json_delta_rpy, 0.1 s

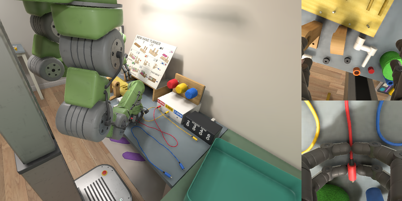R 362 1 -2, 1 0 -100, -96 -29 -1, 0, tips 19 -8 131, 18 7 131, -18 14 130, -18 -14 131. L 447 303 187, 0 0 -100, 34 -94 0, 126, tips 18 74 147, 18 -74 147, -18 -74 147, -18 74 147. Base. Camera -60 -540 635, 59 58 -56, 74 -67 7

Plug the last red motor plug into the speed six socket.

{"right": {"thumb": {"thumb_x": 0.0, "thumb_y": 0.1, "thumb_z": -2.8}, "index": {"index_x": 0.0, "index_y": -2.2, "index_z": -3.8}, "middle": {"middle_x": 0.0, "middle_y": -7.2, "middle_z": -3.2}, "ring": {"ring_x": 0.0, "ring_y": 7.1, "ring_z": -3.1}}}
